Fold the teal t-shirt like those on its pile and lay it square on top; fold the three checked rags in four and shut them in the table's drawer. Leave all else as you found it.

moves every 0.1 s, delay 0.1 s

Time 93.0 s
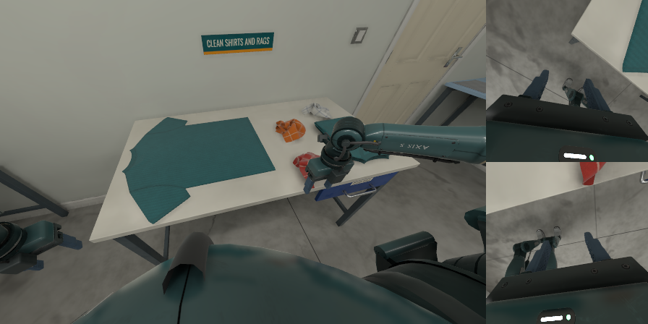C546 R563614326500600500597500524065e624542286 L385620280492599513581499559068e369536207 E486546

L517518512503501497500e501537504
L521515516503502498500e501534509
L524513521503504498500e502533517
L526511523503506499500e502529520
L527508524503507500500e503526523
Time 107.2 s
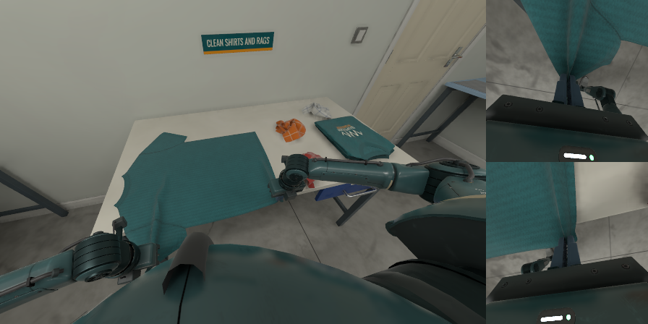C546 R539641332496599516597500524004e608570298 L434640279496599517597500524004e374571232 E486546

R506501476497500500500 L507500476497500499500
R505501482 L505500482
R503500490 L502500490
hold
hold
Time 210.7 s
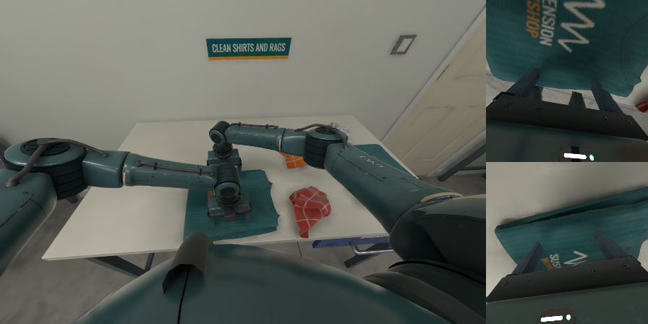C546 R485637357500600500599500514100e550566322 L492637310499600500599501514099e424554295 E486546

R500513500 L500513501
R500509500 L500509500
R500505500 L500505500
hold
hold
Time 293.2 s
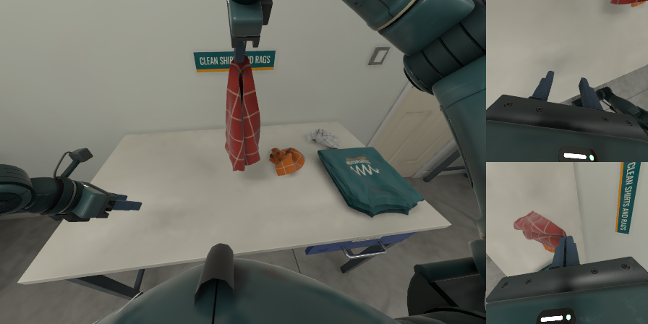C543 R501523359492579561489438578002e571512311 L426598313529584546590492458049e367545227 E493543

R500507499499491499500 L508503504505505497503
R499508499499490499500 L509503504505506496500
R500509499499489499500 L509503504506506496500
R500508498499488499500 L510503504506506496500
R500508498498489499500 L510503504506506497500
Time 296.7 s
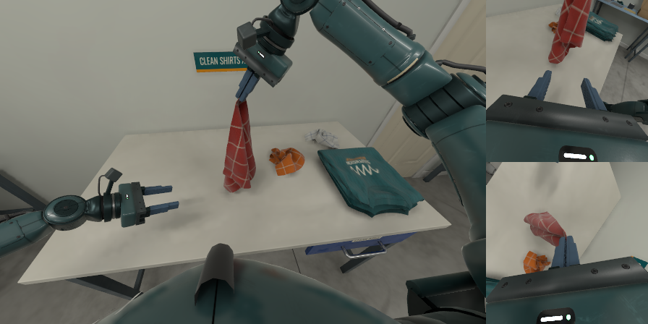C543 R501544354456586523424450541002e585532313 L450606323575543550555500417058e369560235 E493543

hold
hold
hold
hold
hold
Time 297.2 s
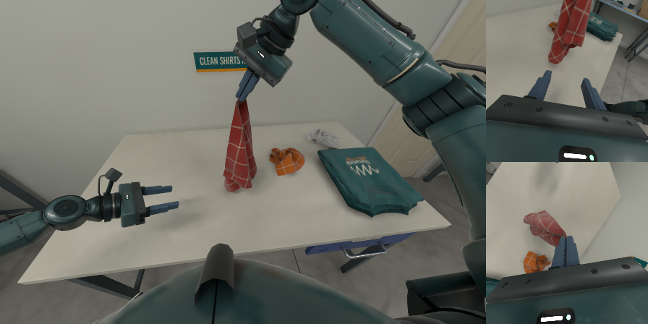C543 R501544354456586523424450541002e585532313 L450606323575543550555500417058e369560235 E493543

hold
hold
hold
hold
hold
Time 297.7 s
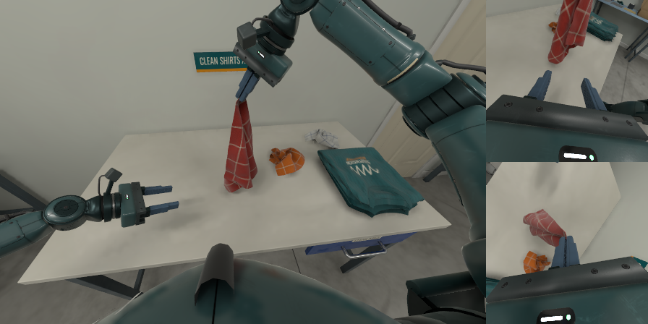C543 R501544354456586523424450541002e585532313 L450606323575543550555500417058e369560235 E493543

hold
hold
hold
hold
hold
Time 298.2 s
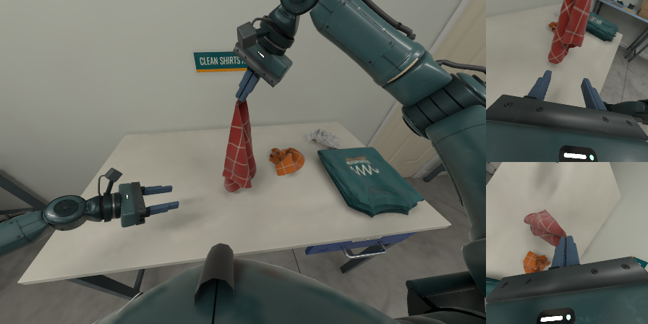C543 R501544354456586523424450541002e585532313 L450606323575543550555500417058e369560235 E493543

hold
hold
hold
L500500502501501500500
L501500509501503499500e502504509
L503500517500506498500
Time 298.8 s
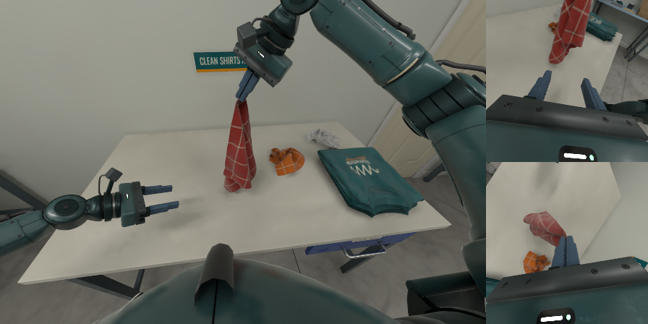C543 R501544354456586523424450541002e585532313 L450606323576542549554500416058e369561235 E493543

L505500526500509498500
L507500532501511498496
L508501534501513497500
L510501534501514497495
L512501531501515497500
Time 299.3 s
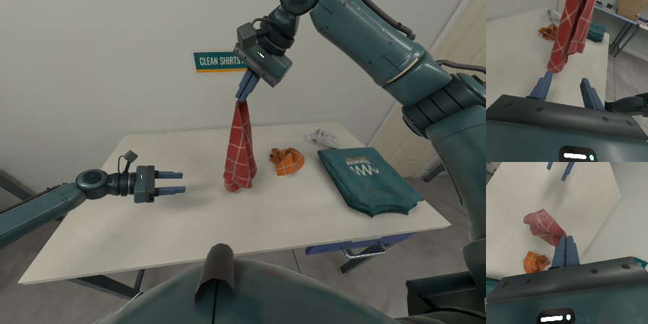C543 R501544354456586523424450541002e585532313 L453606338586538534537498407052e375571250 E493543

L513501528501515496500
L513502524500514496500
L514503520501514497495
L515504517501514497500
L515504514501514497500
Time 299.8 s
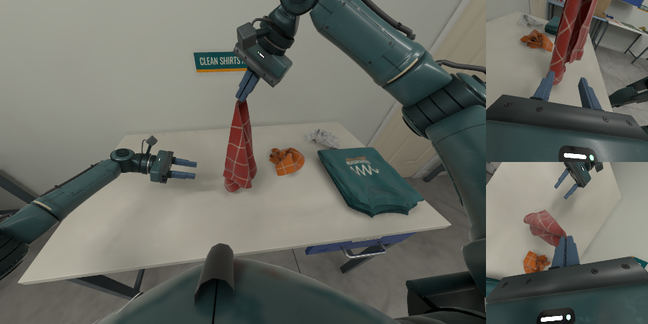C543 R501544354456586523424450541002e585532313 L460607351594532511513498401047e392579272 E493543

L516504510501514497500
L516504506500515497495
L516505503500515497500
L517504501501513497500
L520505498501508498500
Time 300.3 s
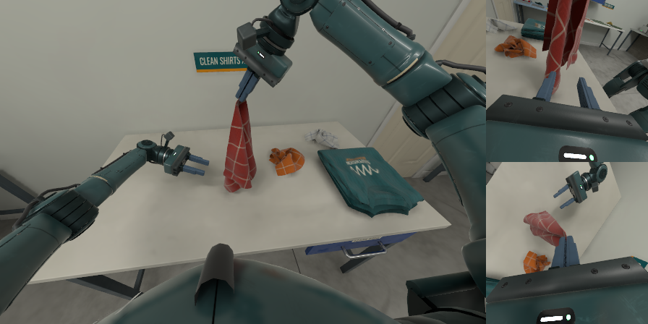C543 R501544354456586523424450541002e585532313 L468609355596526485485499401042e414577290 E493543

L522506496500504500500
L520506495
L516504496e496505496
L508503497e495502497
hold
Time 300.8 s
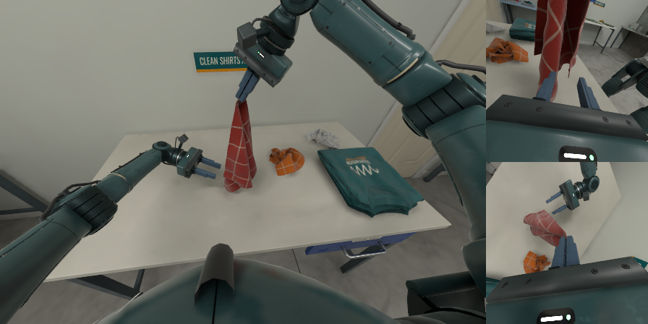C543 R501544354456586523424450541002e585532313 L479611353594524477477500403042e422577293 E493543

hold
hold
hold
hold
hold
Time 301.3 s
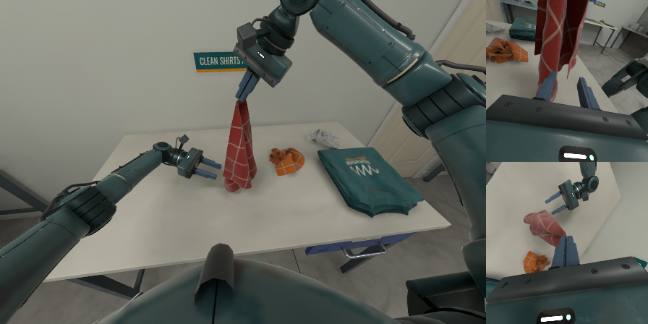C543 R501544354456586523424450541002e585532313 L479612353594524478477500403042e421577293 E493543

hold
hold
L503500500500500500497
L505501499500500500490
L508502498
L510503498500500500496
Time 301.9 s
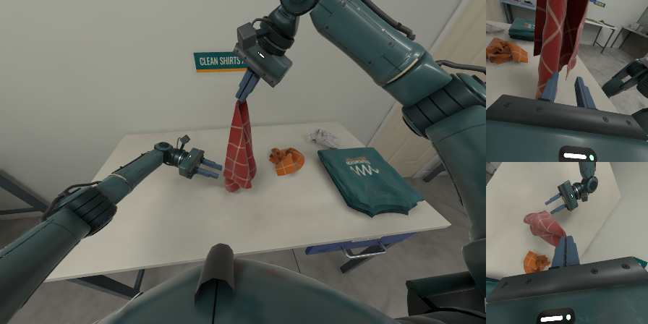C543 R501544354456586523424450541002e585532313 L481612353594524478477500403032e422578293 E493543

L511503497
L512503497
L511503497
L511502498
L508502498
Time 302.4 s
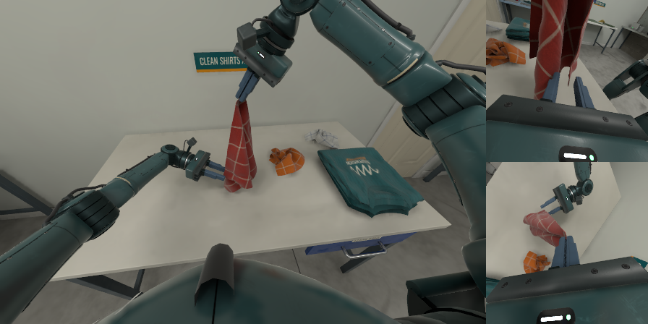C543 R501544354456586523424450541002e585532313 L487613351594524477477500403028e422580292 E493543

L506502499
L503501499
hold
hold
hold
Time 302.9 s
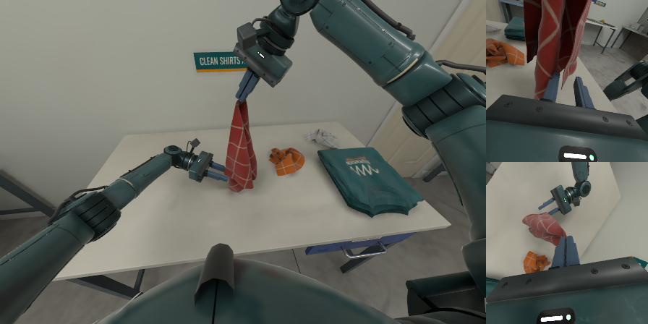C543 R501544354456586523424450541002e585532313 L489614351594525478477500403028e423581292 E493543

hold
hold
hold
L500500500500500500486
hold
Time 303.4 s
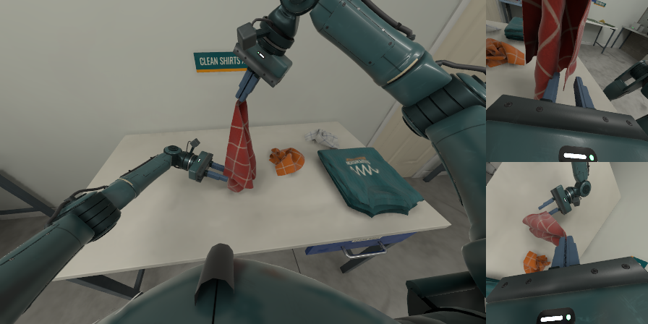C543 R501544354456586523424450541002e585532313 L489614351594524478477500403028e423581292 E493543

hold
hold
L500500500500500500486
hold
hold
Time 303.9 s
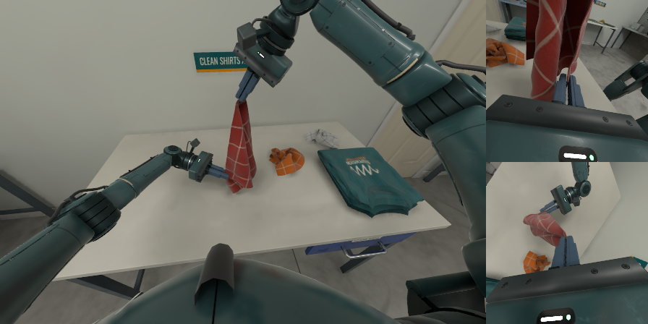C543 R501544354456586523424450541002e585532313 L489614351594525478477500403002e423581292 E493543

hold
hold
hold
hold
hold
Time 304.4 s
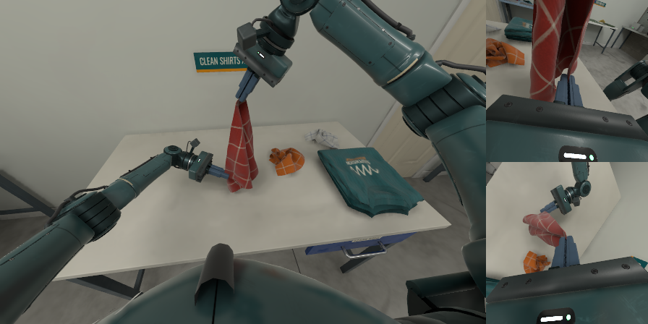C543 R501544354456586523424450541002e585532313 L489614351594524478477500403002e423581292 E493543

hold
hold
hold
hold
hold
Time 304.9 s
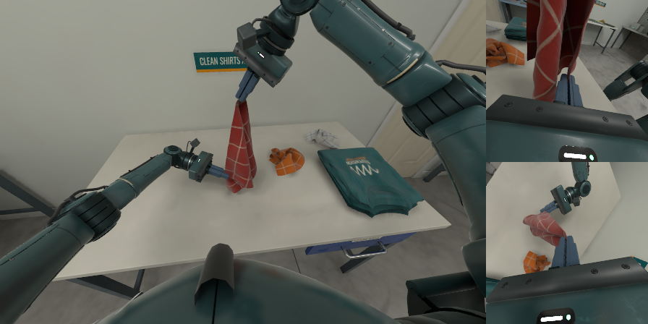C543 R501544354456586523424450541002e585532313 L489614351594524478477500403002e423581292 E493543

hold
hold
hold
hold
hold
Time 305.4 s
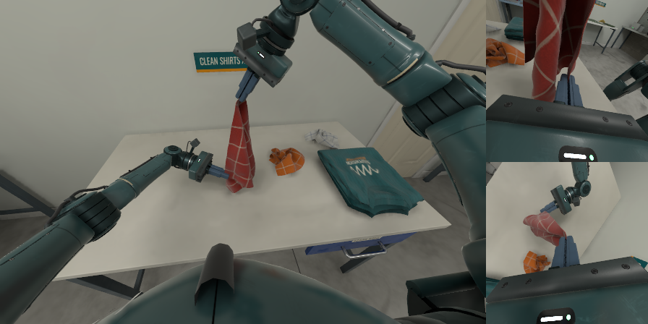C543 R501544354456586523424450541002e585532313 L489614351594524478477500403002e423581292 E493543

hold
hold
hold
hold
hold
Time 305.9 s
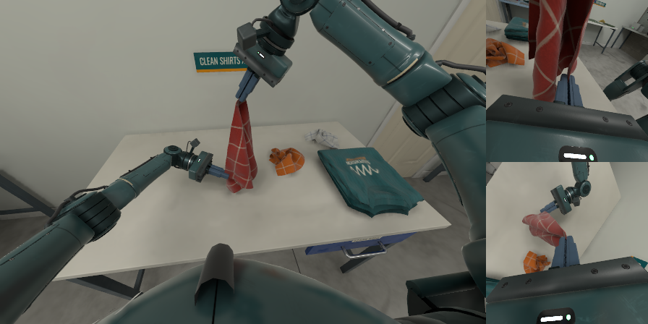C543 R501544354456586523424450541002e585532313 L489614351594525478477500403002e423581292 E493543

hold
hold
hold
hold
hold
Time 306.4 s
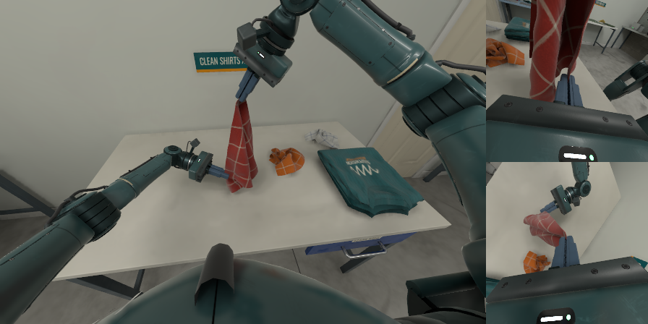C543 R501544354456586523424450541002e585532313 L489614351594524478477500403002e423581292 E493543

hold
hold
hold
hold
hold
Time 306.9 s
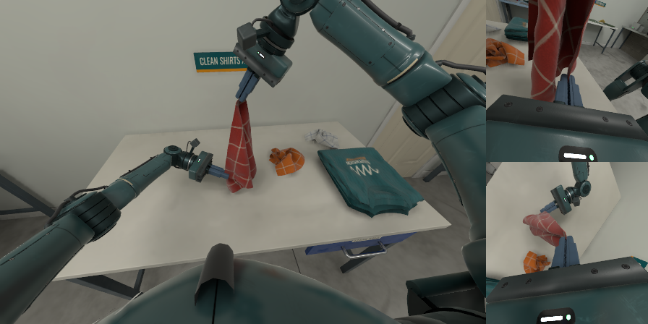C543 R501544354456586523424450541002e585532313 L489614351594524478477500403002e423581292 E493543

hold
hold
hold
R502500499499501500500 L497497500501499502500
R504500499498503500500 L494494499501497504500
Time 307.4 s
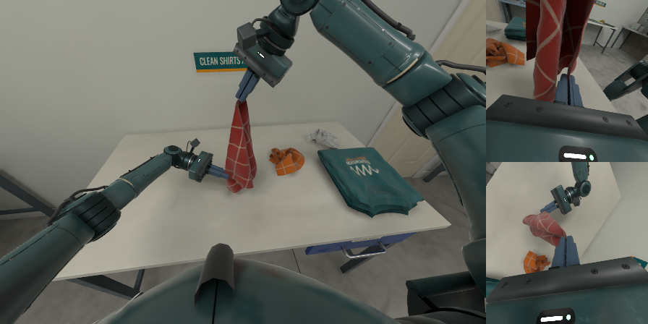C543 R501544354456586523424450541002e585532313 L489614351594525478477500403002e423581292 E493543

R506500499497504501500 L491490497502496506500
R508500498496505502500 L489488496502495508500
R509500497494506502500 L487486496502494510500e466488489
R510500497494507502500 L487484495503494510500e466484489
R509500496494507502500 L486483494503494510500
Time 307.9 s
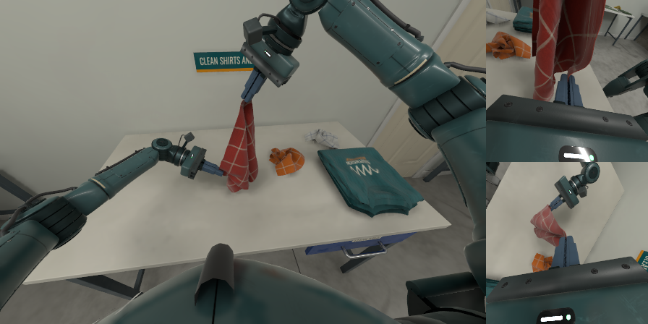C543 R505544353455587521430451552002e588533312 L483608349591539487486501401002e409578287 E493543

R509501495494507503500 L486484494503493510500
R510501495494507503500 L487484494503493511500
R509501495494506502500 L488484493503494511500
R509501495494506502500 L488483493503494510500
R508501495494507502500 L487483493502493510500
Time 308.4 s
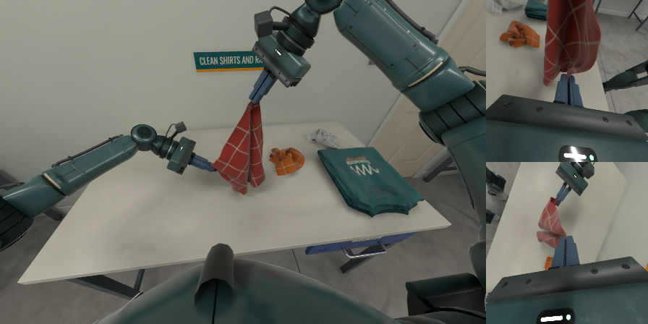C543 R510545351454587517439454565002e592534310 L476598346583556501497505400002e394568281 E493543

R508501494493507502500 L487483493502493511500
R509500494493507502500 L488483493503494511500
R509501493494507503500 L489484492503494511500
R508501493494507503500 L489483491503494511500
R508501494495507503500 L489483491503494511500e491478494
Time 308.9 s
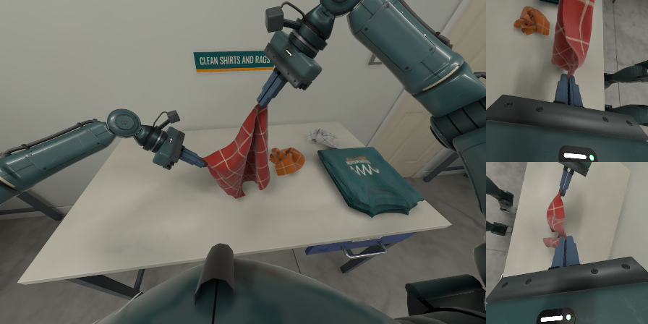C543 R515545347451586514451460577002e597536308 L470589342569571514508511401002e386558276 E493543

R507502493495506503500 L490482491503495511500e493476496
R507503493496506504500e514503491 L490482490502496512500e495479497
R507504492497505505500 L490483490502497512500e497482498
R506504491498505506500 L490482489503497512500
R506506490497505506500 L490482488503497513500
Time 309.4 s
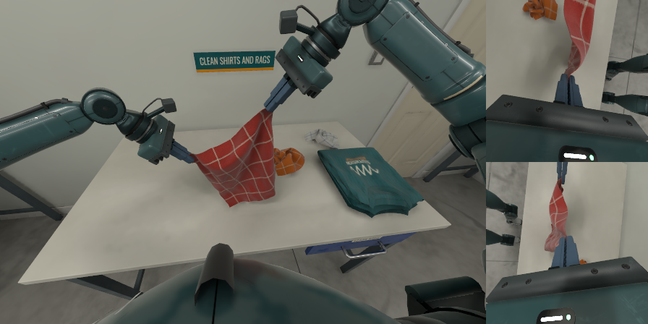C543 R518547343446583513462462585002e603538304 L465580337552583522513518403002e382547274 E493543

R506508490497506505500 L490482488502497513500
R506508490497506505500 L491482488502497512500
R506509488497505505500 L491481487503497512500
R506510487497505506500 L491481486503497513500
R506511487498505506500 L491481486502497513500
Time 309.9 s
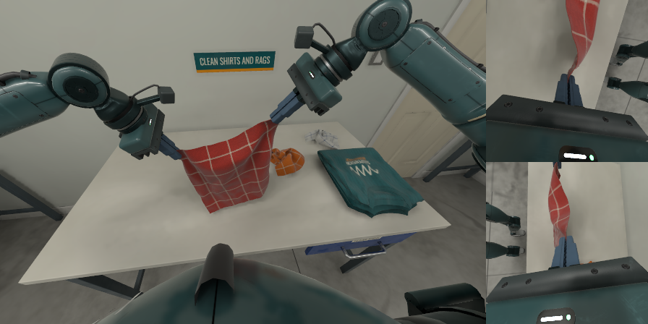C543 R521552337440578515475464590002e611543297 L459570330530591529514526404002e382538273 E493543

R506512487498505505500 L492481486502498512500
R505511487497505505500 L492481486502498511500
R504510488497505505500 L493483487502497511500
R503508490498504504500 L495486490502498509500
R503507493499502502500 L497490492502499507500
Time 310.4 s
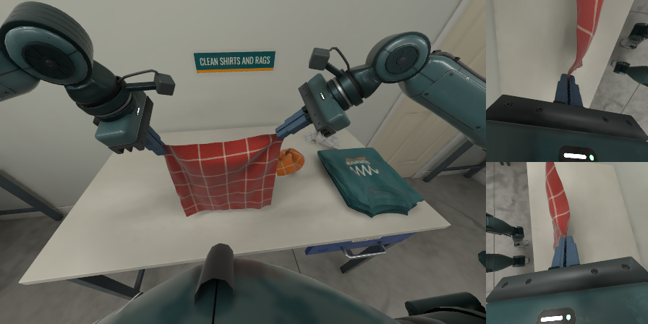C543 R524557331434573518487465593002e620547288 L456561323509594534512533406002e384530275 E493543

R501504496499501501500 L498495496
hold
hold
L500500500
hold
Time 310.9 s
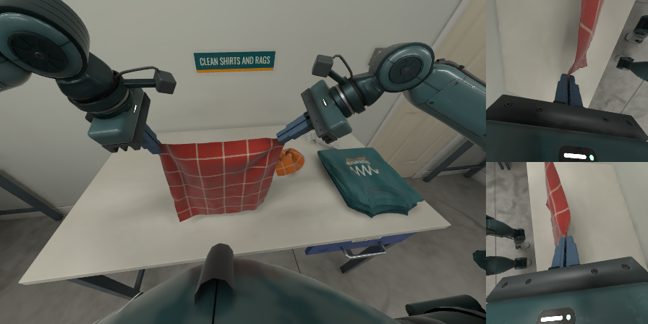C543 R524559329433572518489466593002e622547285 L455559321505594535511534407002e385527275 E493543

hold
hold
hold
hold
hold
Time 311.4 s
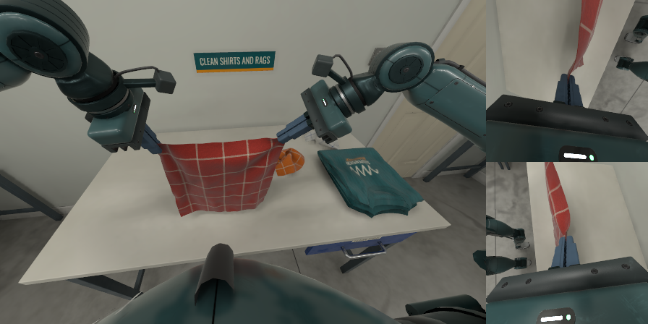C543 R524559329433572518489466593002e622547285 L455559321505594535511534407002e385527275 E493543

hold
hold
hold
hold
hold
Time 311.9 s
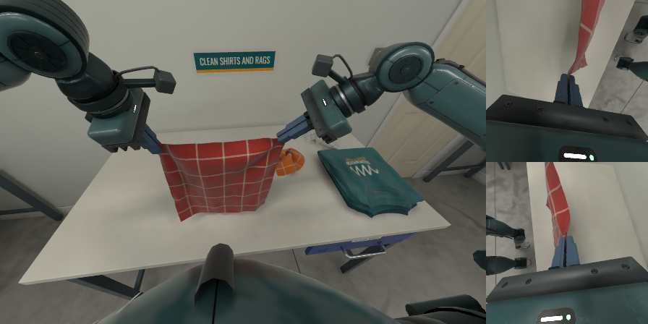C543 R524559329433572518489466593002e622547285 L455559321505594535511534407002e385527275 E493543

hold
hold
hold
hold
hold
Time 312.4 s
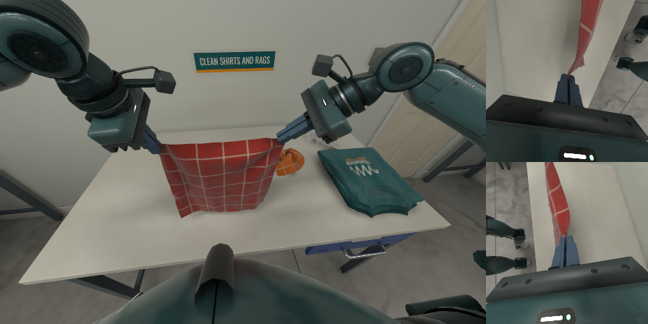C543 R524559329433572518489466593002e622547285 L455559321505594535511534407002e385527275 E493543

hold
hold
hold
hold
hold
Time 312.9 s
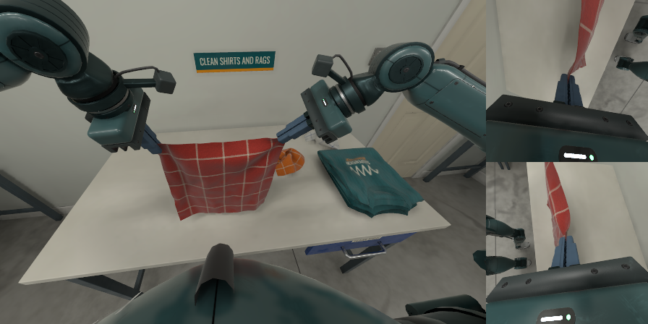C543 R524559329433572518489466593002e622547285 L455559321505594535511534407002e385527275 E493543

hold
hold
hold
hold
R502501492499500500500 L501502492499499500500
R503503484498500500500 L502504484497499500500e498497496
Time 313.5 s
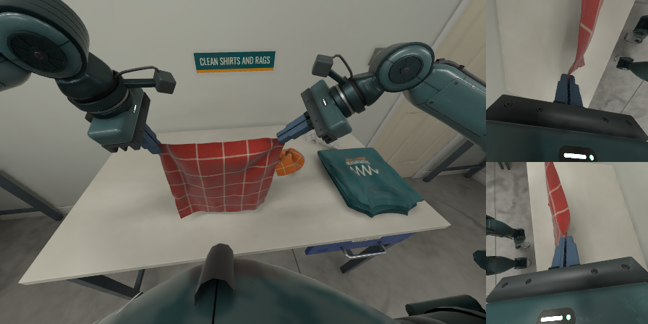C543 R524559329433572518489466593002e622547285 L455559321505594535511534407002e385527275 E493543

R504506477496501499500 L502505476496500500500
R504508473494500499500 L502506473495500499500
R504509473493500499500 L502508474494500499500
R504510477493500499500 L502510477493500499500
R503511483493500499500 L501511482493500499500
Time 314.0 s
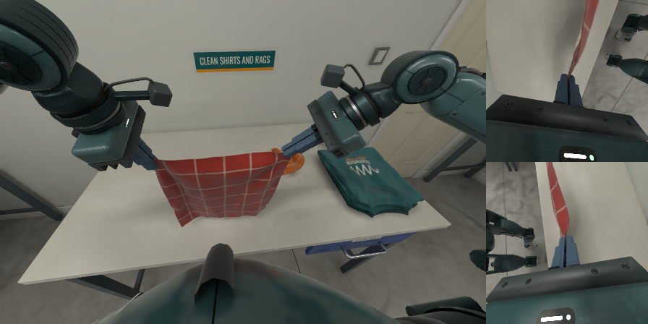C543 R526561318434574513489473596002e625547279 L456561309506596528512527404002e383526273 E493543

R502511489493500499500 L501511488493500499500
R501512496494500499500 L500512496494500500500
R500513503496500499500 L500513503496500500500
R498514512497500500500 L499514512497500499500
R497514518497500500500 L498514518497500499500
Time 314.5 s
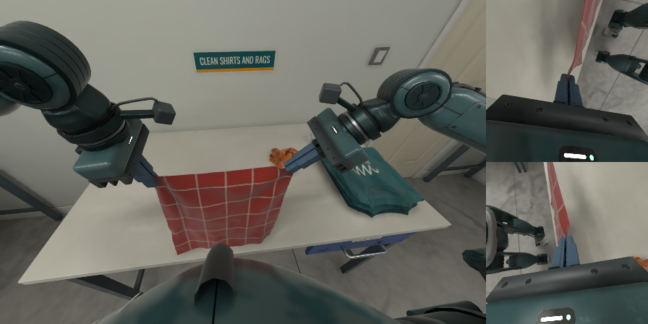C543 R527567313435576505489483598002e626548277 L456567304506598518512517402002e383529273 E493543

R497514523 L497515522497500500500
R497515525498500499500e492505513 L497515524498500500500
R497515524497500500500 L498514524498500500500
R497514522497500500500 L497514523498500499500
R498514521 L498514521498500499500e506504507
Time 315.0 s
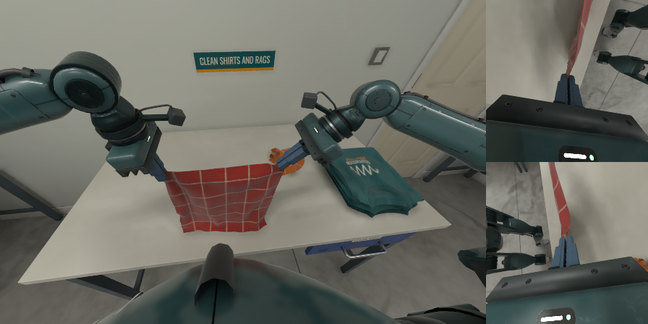C543 R526575323435576501488488599002e622552284 L455575315507599513512512401002e385534277 E493543

R498514520498500499500 L498514520498500500500
R497513520498501499500 L498513520498500500500
R497513520497501500500 L497514519497500499500
R497514520497500500500 L497513519497500499500
R498514519498500500500 L498513520498500500500
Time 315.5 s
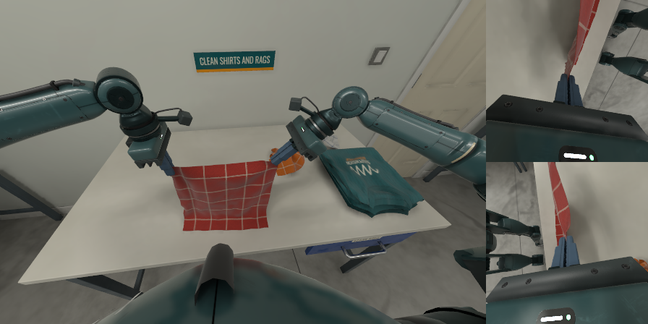C543 R524582334436577498488493599002e616555290 L454582326508599508512507401002e388537281 E493543

R498513519498500500500 L499513520498500500500
R498513519498500499500 L498514519498500500500
R497514519497500499500 L498514518498500500500
R497515519 L498515518497500500500
R498515518498501500500 L498515518497500499500
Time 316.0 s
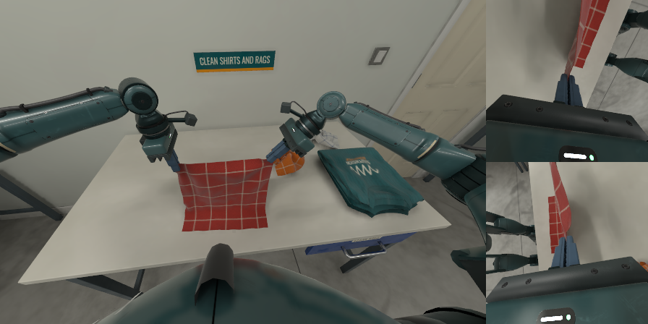C543 R523590345436577493488498599002e610559296 L453590337508600503512502401002e393541285 E493543

R498515518497501500500e487503510 L498515518498500499500
R498516518497500500500e487501510 L498515518498500500500
R497516518498500499500e485504510 L498515518498500500500
R498516517498500499500 L498516517498500500500
R498516517497500500500 L498517517498500500500
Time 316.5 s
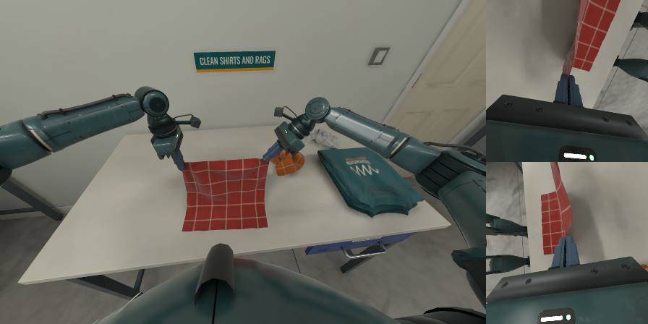C543 R522599355436577490488503599002e603561301 L451599347509600498512497401002e399545290 E493543

R498516517497500500500 L498517517497500500500
R497517517498501499500 L498517517497500499500
R497518516498501499500 L498517516498500499500
R498518516498500500500 L498517516498499500500
R498518516497500500500 L498518516498500500500e520504511
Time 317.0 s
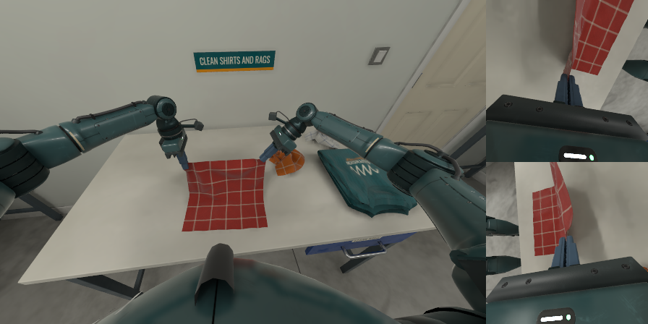C543 R521608364437576486488508599002e593565307 L450608356510599493511492401002e407549295 E493543

R498518516 L499518516498500500500
R498517515498500499500 L499516515498500500500
R498516514498500499500 L499515513498500500500
R498512511498500499500 L499513511
R499509508 L499510508499500500500
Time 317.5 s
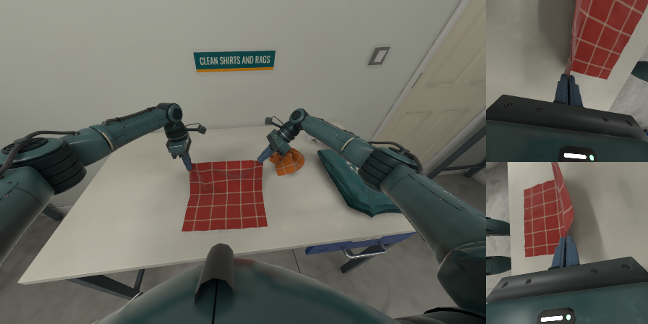C543 R520617372437576482488513598002e579566311 L449617363510599488512487402002e418553300 E493543

R500505504 L499505504
hold
hold
hold
hold
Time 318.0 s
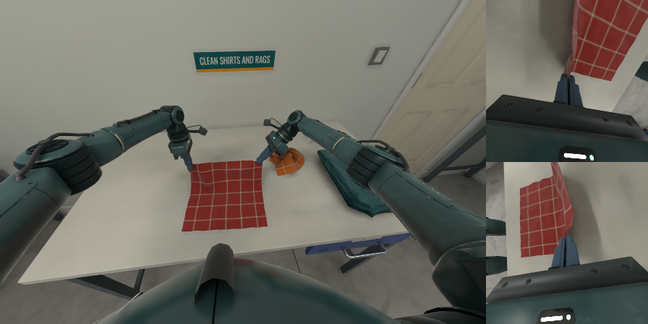C543 R520619374438576482488513598002e575566313 L449619366510599487512486402002e422554301 E493543

hold
hold
hold
hold
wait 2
R500498497501501500500 L500499498502500500500
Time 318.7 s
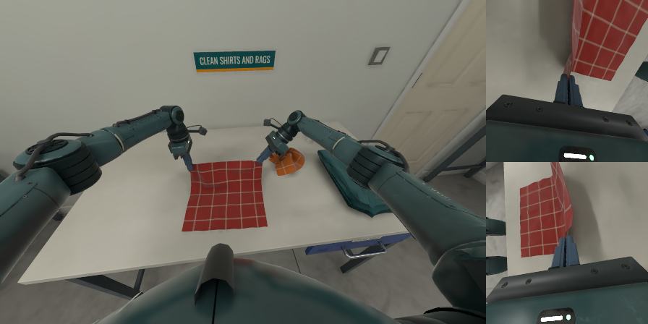C543 R520619374438576482488513598002e575566313 L449619365510599487512486402002e422554301 E493543

R499497492504501501500 L499497496504501500500
R500496487506502501500 L498496493506501500500
R499496483508502501500e537503485 L499496489508502500500
R499496481509502501500 L499496487509502501500
R499497480510502501500 L498496486510502501500
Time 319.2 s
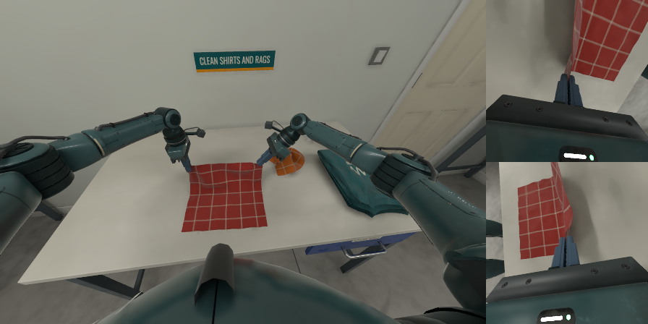C543 R519618368437577492491503600002e587568308 L449618362509600498510497401002e412553297 E493543

R499498480510502502500 L498498486510502501500
R499499480510502502500 L498499485510502500500
R499499481510502501500 L499500485510502500500
R499499481511501501500 L499500484511502501500
R500502481511500501500 L499502483511501501500
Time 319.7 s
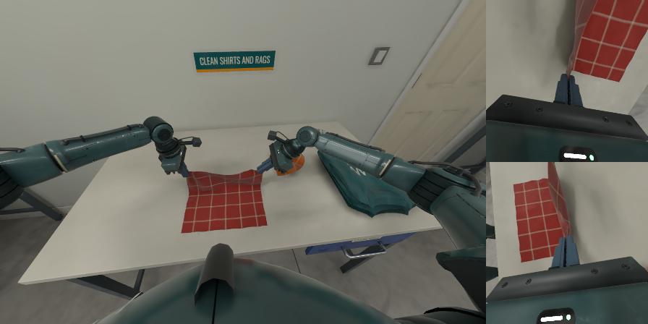C543 R519617358435576509495484599002e603570298 L448617354508598517506516402002e397552289 E493543

R501504481511500501500 L500504482511500500500
R501507481511500501500 L500506482511500500500
R501508481511500501500 L501508481511500501500e485502484
R502509482511500501500 L502509481511500501500e487503485
R502510483511500501500 L502510481511500500500
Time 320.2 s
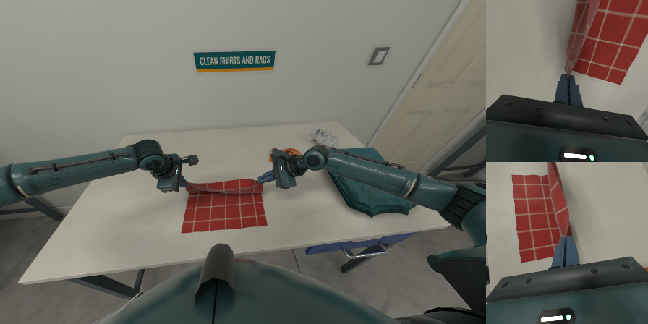C543 R519620348434571524495464593002e612570289 L448620345506593537505537407002e388553280 E493543

R501511483511500501500 L502510482511500500500
R501510483511500500500 L502510483511500501500
R502510483511501500500 L501510483510500501500
R501511484510500501500 L501511483510500500500
R501512485510500501500 L501512485510500500500
